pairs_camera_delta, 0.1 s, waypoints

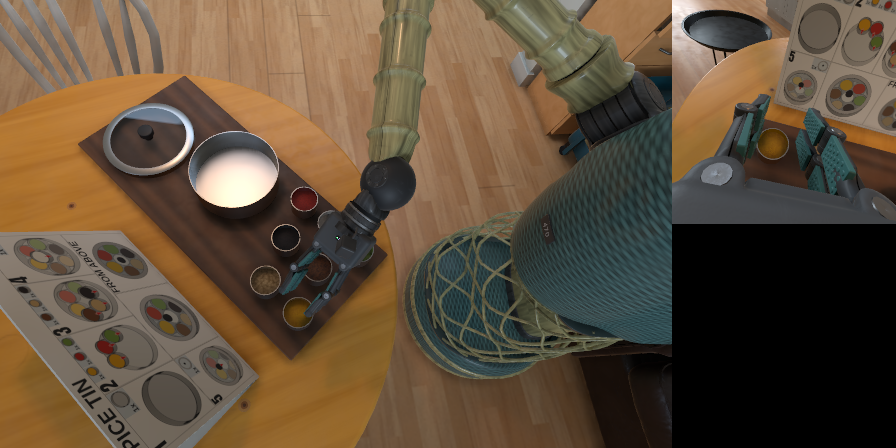R -53 117 643, -58 79 20, -75 -62 22, 45. Base. Camera 1551, 10 -38 -92

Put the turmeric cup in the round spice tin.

position x=-18 y=+1 z=+11 rotation rx=+1.3 ry=+0.6 rz=+5.5 grip=-2 | base forward=+1 left=+0 turn_left=+0.0
